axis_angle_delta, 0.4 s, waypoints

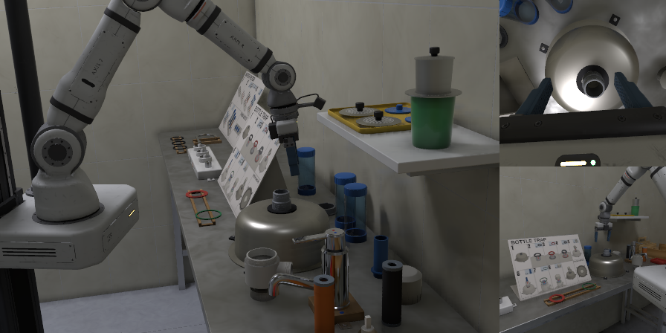R 581 175 1018, 14 0 -99, 8 -100 1, 86. Base. Camera 704 -1299 1450, -15 95 -28, 99 14 -5

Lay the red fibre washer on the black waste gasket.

position: 0.1 0.1 0.0; rotation: -0.99 0.09 -0.05 0.1
base: 6.8 -0.1 7.0
